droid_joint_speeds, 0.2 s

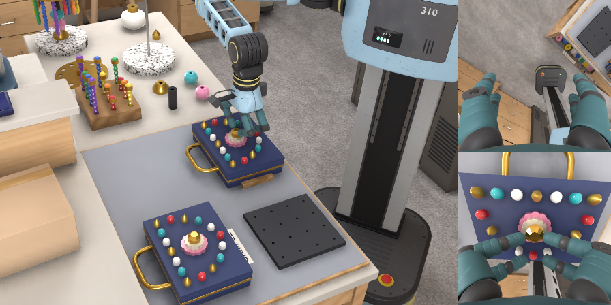R joints 86 75 -92 124 -94 86 -6, 391 -282 75, 0 0 -100, -57 -82 -1, 21, tips 19 -19 109, 19 18 109, -19 18 109, -19 -18 109. L joints 145 38 -126 84 -50 98 -55, 474 234 343, 0 0 -100, 0 -100 0, 112, tips 19 66 131, 19 -66 131, -19 -66 131, -19 66 131. Torso joints 618. Base. Camera 1408 128 920, -71 -31 -64, -42 90 3

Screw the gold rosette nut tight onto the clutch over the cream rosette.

[-0.08, 0.12, 0.07, 0.00, -0.02, 0.00, -2.30, 0.82, 0.000, 0.000, 0.000, 0.000, 0.000, 0.000, 0.000, 0.000, 0.000, 0.000, 0.000, 0.000, 0.00, 0.00, 0.00, 0.00, 0.00, 0.00, 0.00, 0.00, 0.000, 0.000, 0.000, 0.000, 0.000, 0.000, 0.000, 0.000, 0.000, 0.000, 0.000, 0.000, 0.000, 0.000, 0.000, 0.00]
